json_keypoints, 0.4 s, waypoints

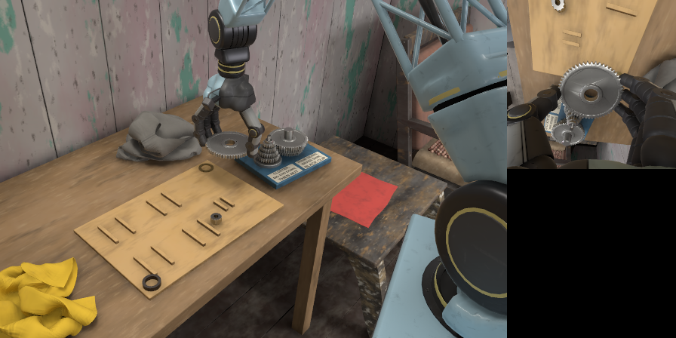R 627 -415 882, 1 0 -100, 99 -12 0, 106, tips 0 -66 176, 30 55 178, 0 63 178, -30 56 178. Camera 170 457 1483, 33 -75 -57, -90 -44 5
{"arm": {"points": [626.2, -415.6, 1001.9, 564.3, -407.5, 881.6, 689.3, -422.9, 882.2], "thumb": [0.0, -65.9, 175.7], "index": [30.3, 55.5, 178.0], "middle": [0.0, 63.3, 178.1], "ring": [-30.3, 56.1, 178.0]}}

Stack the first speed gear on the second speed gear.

{"arm": {"points": [555.8, -557.2, 1014.4, 503.6, -539.9, 894.2, 609.1, -575.0, 894.7], "thumb": [0.0, -23.3, 170.1], "index": [30.3, 31.7, 175.1], "middle": [0.0, 38.4, 177.2], "ring": [-30.3, 31.3, 175.5]}}
